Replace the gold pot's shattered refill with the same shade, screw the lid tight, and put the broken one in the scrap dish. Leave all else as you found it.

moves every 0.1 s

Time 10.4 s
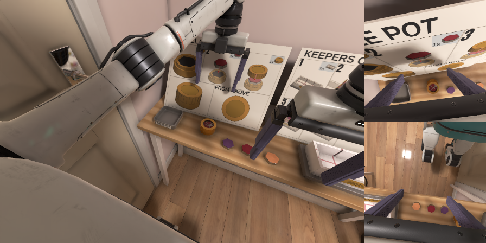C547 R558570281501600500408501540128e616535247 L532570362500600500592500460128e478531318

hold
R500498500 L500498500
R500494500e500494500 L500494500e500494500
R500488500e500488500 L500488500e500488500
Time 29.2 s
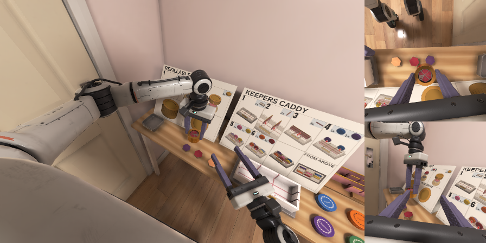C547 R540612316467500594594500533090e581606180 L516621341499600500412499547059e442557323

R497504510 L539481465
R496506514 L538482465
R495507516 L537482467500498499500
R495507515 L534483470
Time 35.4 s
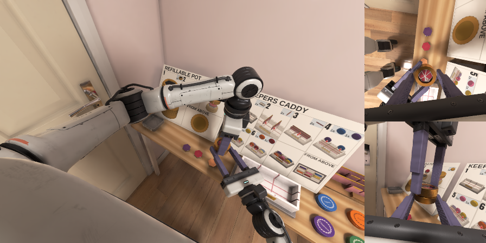C547 R537615325466500594594500534058e578609189 L539610321500600500532500595069e465559319

L500500500500502500500
L500500500500511500500
L500500500500523500500
L500500500500536500500e499491503
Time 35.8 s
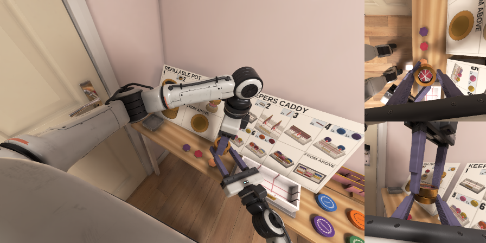C547 R537615325466500594594500534058e578609189 L539610321500600500548500588068e465558320

L500500500500547500500
L500499500500551500500
L500499500500552500500
L500500500500553500500
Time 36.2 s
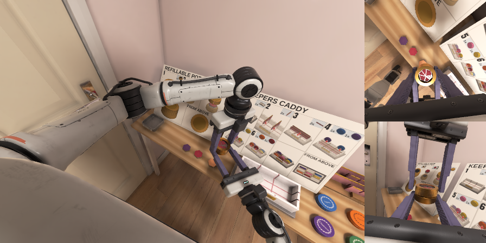C547 R537616325466500594594500534058e578609189 L539610321500600500594500533068e465555321

L500500500500553500500
L501500500500552500500e501492502
L500500499500552500500
L500500500500552500500
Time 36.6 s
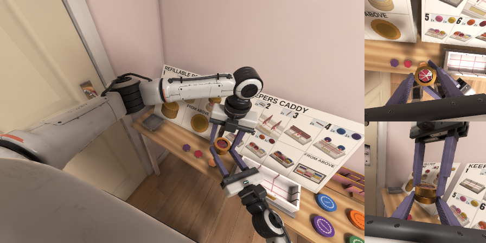C547 R537615325466500594594500534058e578609189 L539610321500600500590500456068e464552322

L500500500500552500500
L500500500500552500500e499491502
L500500500500552500500
L500500500501553500500
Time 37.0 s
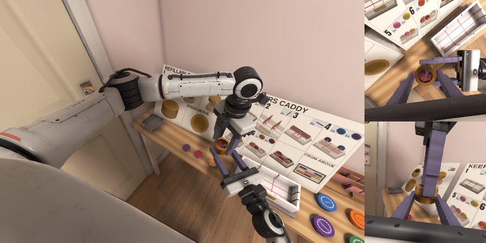C547 R537615325466500594594500534058e578609189 L539610321500600500532500405068e464549322

L500500500500553500500
L500500500500552500500
L500500500500552500500
L500500500501552500500
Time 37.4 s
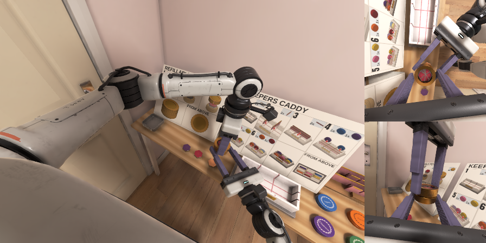C547 R537615325466500594594500534058e578609189 L539610321500600500455500411068e464548322

L500499500501552500500e500493501
L500499500500552500500
L500500500500552500500
L501501500500553500500
